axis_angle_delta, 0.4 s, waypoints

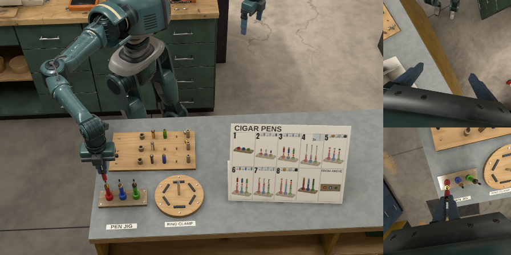R 370 -646 188, 0 -1 -100, 79 62 0, 7. L 479 149 375, 0 0 -100, 0 100 0, 110. Base. Camera 1190 -1234 1441, -40 54 -74, 81 58 -1

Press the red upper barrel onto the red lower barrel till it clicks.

right position: 0.0 0.0 -2.0; rotation: -0.86 0.00 0.51 0.4; gripper: 0.0
left position: 0.0 0.0 0.0
base: 0.0 0.0 0.1
